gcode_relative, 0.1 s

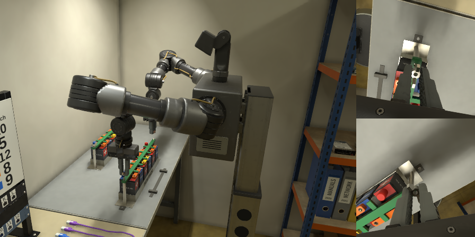R 403 -233 165, 1 0 -100, -35 -94 0, 12. L 384 208 160, 0 0 -100, 100 1 0, 13. Base. Camera -12 1121 749, 19 -92 -33, -98 -21 5

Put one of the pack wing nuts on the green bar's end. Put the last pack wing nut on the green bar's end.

T1 G91 G1 X-2.2 Y3.9 Z-2.3 A-0.1 B0.1 C0.8 S7.5
T2 G91 G1 X0.0 Y0.0 Z0.0 A0.0 B0.0 C0.0 S8.2
